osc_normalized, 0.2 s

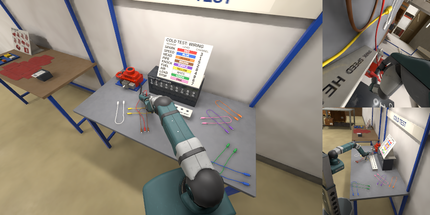R 862 63 74, 83 -50 -26, 52 85 0, 2, tips 18 33 107, 19 55 109, 6 45 63. Base. Head -15 49. Camera 14 153 856, 64 -17 -75, -26 -97 0

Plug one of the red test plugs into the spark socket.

[0.000, 0.000, 0.000, 0.000, 0.000, 0.000, 1.00, -0.004, 0.006, -0.001, 0.003, -0.010, -0.011, 0.000, 0.000, 0.000, 0.000, 0.000, 0.000, 0.000, 0.000]
